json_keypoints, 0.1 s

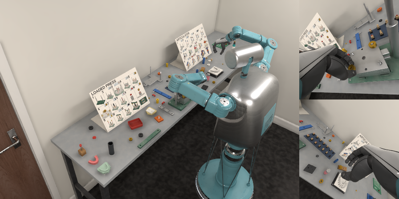R 432 -350 297, 0 0 -100, 100 0 0, 29, tips 15 25 124, 23 69 125, 7 69 125. L 455 42 91, 0 0 -100, -90 -43 0, 15, tips 15 -32 125, 24 -62 126, 6 -62 125. Base. Camera -399 1394 1388, 51 -57 -64, -75 -66 0
{"right": {"points": [431.4, -350.4, 417.1, 407.0, -350.5, 297.0, 456.1, -350.4, 297.1], "thumb": [14.9, 24.6, 124.2], "index": [23.4, 68.9, 125.1], "middle": [6.6, 68.7, 125.4]}, "left": {"points": [454.8, 42.0, 211.5, 439.0, 34.0, 91.5, 470.8, 49.1, 91.5], "thumb": [15.2, -31.5, 124.6], "index": [23.8, -61.9, 125.7], "middle": [6.5, -61.6, 125.3]}, "base": [0.0, 0.0, 0.000]}

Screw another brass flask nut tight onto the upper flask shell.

{"right": {"points": [431.5, -350.2, 417.1, 407.2, -350.3, 297.1, 456.2, -350.2, 297.2], "thumb": [15.0, 25.4, 124.5], "index": [23.4, 68.9, 125.0], "middle": [6.6, 68.8, 125.4]}, "left": {"points": [453.4, 42.2, 210.7, 443.6, 42.3, 90.6, 464.2, 41.9, 90.7], "thumb": [15.3, -33.0, 124.1], "index": [23.8, -61.4, 125.2], "middle": [6.4, -61.5, 124.8]}}
